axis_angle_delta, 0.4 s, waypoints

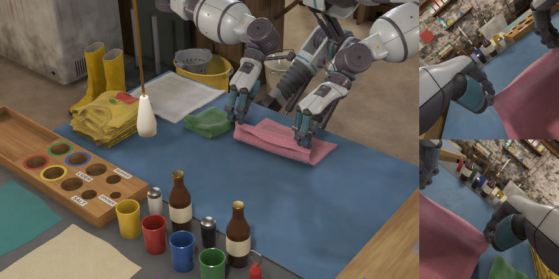R 698 388 897, 24 4 -97, 91 35 24, 0, tips 22 56 150, 30 68 154, 6 68 153. L 640 597 896, 22 4 -97, -97 -9 -22, 0, tips 22 -51 151, 31 -69 154, 6 -66 153. Base. Camera 1669 1528 1805, -50 -67 -55, -79 62 -3

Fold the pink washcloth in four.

right position: -2.6 -0.6 0.7; rotation: 0.18 -0.98 0.00 3.2; thumb: 0.2 1.6 -0.7; index: -0.1 -1.5 -0.6; middle: 0.1 -0.5 -0.2
left position: -2.4 -0.6 0.7; rotation: 0.25 -0.96 -0.12 3.6; thumb: 0.2 -1.9 -0.8; index: -0.2 1.5 -0.6; middle: 0.1 0.4 -0.2
